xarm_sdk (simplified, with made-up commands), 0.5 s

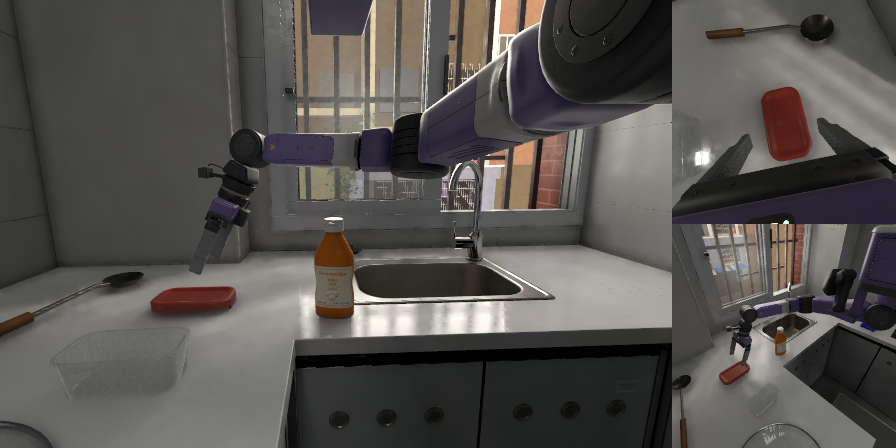R 809 474 110, 0 43 -90, 100 0 0, 110. Camera 120 217 307, 98 -4 -18, -4 -100 -1
arm.set_servo_cartesian([809.2, 474.4, 110.1, 179.9, -25.6, 90.2])
arm.set_gripper_position(850)

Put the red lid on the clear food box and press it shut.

arm.set_servo_cartesian([809.1, 492.0, 65.2, 179.9, -25.7, 90.2])
